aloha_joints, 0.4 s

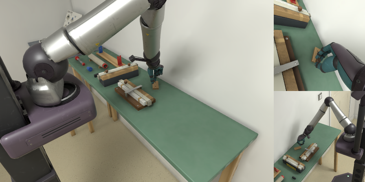R joints 24 62 37 100 53 -6 -104, 578 112 69, 1 -1 -100, 79 61 0, 9, tips 15 36 124, 24 60 125, 5 61 125, -10 39 59, -21 40 54. Torso joints 832. Base. Camera -29 -531 594, 50 66 -56, 77 -63 -5
[0.421, 1.088, 0.646, 1.747, 0.923, -0.109, -1.822, 0.10, 0.015, 0.036, 0.124, 0.024, 0.060, 0.125, 0.005, 0.061, 0.125, -0.010, 0.039, 0.059, -0.021, 0.040, 0.054, 0.832, 0.000, 0.000, 0.000]

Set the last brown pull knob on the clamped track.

[0.301, 1.012, 0.347, 1.599, 0.569, 0.699, -2.126, 0.00, 0.017, 0.056, 0.116, 0.022, 0.049, 0.121, 0.006, 0.050, 0.120, -0.010, 0.040, 0.058, -0.021, 0.041, 0.052, 0.831, 0.000, 0.000, 0.000]
